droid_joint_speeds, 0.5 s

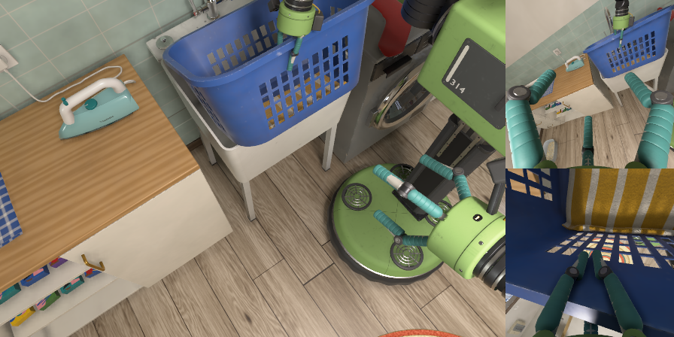R joints 94 108 -79 136 -81 79 89, 333 -370 1134, 34 16 -93, -81 -45 -38, 14. L joints 74 37 -27 95 -62 81 -27, 469 69 1389, 4 -95 -32, -100 -3 -3, 102. Torso joints 828. Camera 700 152 1863, -16 -40 -90, -83 55 -9

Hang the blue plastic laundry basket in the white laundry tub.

[-0.06, 0.16, -0.27, -0.40, -0.08, -0.22, -0.60, 1.00, 0.01, 0.00, 0.00, 0.00, 0.00, 0.00, 0.01, 0.00, -0.003]
